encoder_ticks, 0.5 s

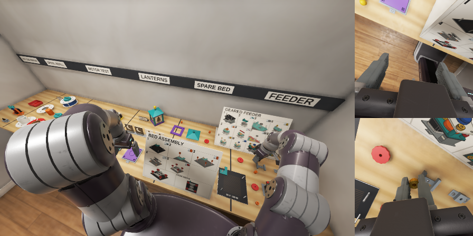R joints 19 48 20 68 0 43 -60, 527 -354 864, 1 -1 -100, 65 -76 2, 19. L joints 42 -12 13 129 0 50 -30, 236 348 1072, 1 1 -100, 21 -98 -1, 94. Torso joints 705. Base. Camera 21 25 1586, 69 22 -69, 30 -95 0
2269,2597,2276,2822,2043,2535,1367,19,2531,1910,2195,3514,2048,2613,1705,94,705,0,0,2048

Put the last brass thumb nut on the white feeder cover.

2369,2445,2299,2947,2043,2543,849,0,2530,1910,2195,3513,2048,2613,1706,94,705,0,0,2048
